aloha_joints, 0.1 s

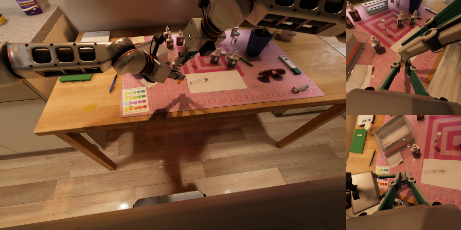R joints 105 40 -88 111 -127 78 -144, 641 -100 168, 43 34 -84, 34 -92 -20, 14. L joints 99 22 -99 99 -130 40 -157, 640 -97 99, 39 -66 -64, -87 -50 0, 12. Torso joints 192. Camera 177 -9 502, 55 -7 -83, -13 -99 0
[1.734, 0.377, -1.728, 1.737, -2.265, 0.706, -2.742, 0.09, 1.839, 0.693, -1.528, 1.940, -2.221, 1.362, -2.506, 0.10, 0.192]

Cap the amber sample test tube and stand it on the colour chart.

[1.733, 0.377, -1.728, 1.736, -2.265, 0.706, -2.743, 0.00, 1.835, 0.696, -1.529, 1.938, -2.222, 1.356, -2.508, 0.00, 0.192]
